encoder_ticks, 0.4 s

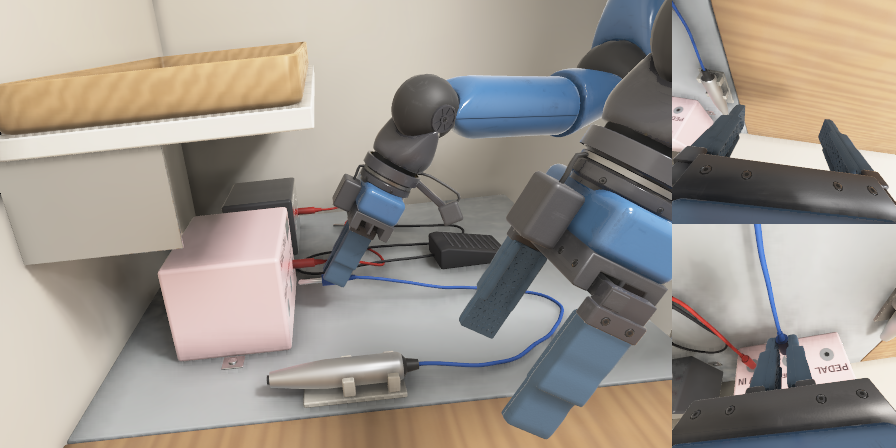R joints -27 23 75 -14 -69 27, 640 9 52, 53 1 -85, -2 100 0, 13. L joints 17 2 117 9 -88 -15, 529 320 124, 53 0 -85, 0 100 0, 94. Torso joints 690. Camera 626 612 336, 1 -94 -35, -99 2 -10
1745,2307,2903,1889,1265,2357,13,2246,2073,3374,2151,1048,1872,94,690

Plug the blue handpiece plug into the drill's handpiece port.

1752,2328,2866,1891,1281,2353,0,2246,2073,3374,2150,1048,1872,94,690
